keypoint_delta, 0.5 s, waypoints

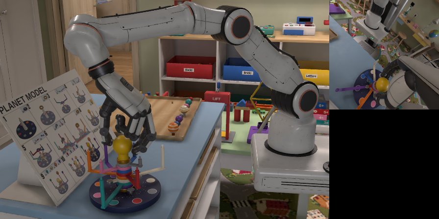R -121 434 984, -23 97 3, 97 24 -11, 58, tips 21 27 176, 34 107 178, 9 107 178, -15 59 89, -31 56 81. Base. Camera 590, -1 33 94, 100 2 0

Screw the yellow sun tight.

R495500522530500406493499509t499501501i500499500m500499499r500499503l501500503
